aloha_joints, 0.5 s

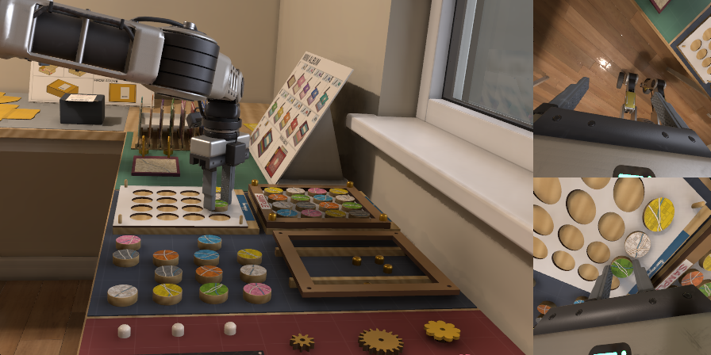R joints 79 28 -94 75 -97 78 -58, 519 -149 33, 0 0 -100, 96 28 0, 36. L joints -25 126 38 128 -60 76 -127, 324 240 249, 0 0 -100, 0 -100 0, 110. Torso joints 364. Base. Camera -91 -1027 384, 61 74 -27, 78 -62 7
[-0.437, 2.197, 0.658, 2.232, -1.044, 1.332, -2.208, 1.00, 1.378, 0.496, -1.648, 1.316, -1.692, 1.363, -1.011, 0.33, 0.364, 0.000, 0.000, 0.000]

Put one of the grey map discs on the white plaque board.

[-0.437, 2.197, 0.658, 2.232, -1.044, 1.332, -2.208, 1.00, 1.379, 0.496, -1.648, 1.318, -1.691, 1.364, -1.010, 0.47, 0.364, 0.000, 0.000, 0.000]
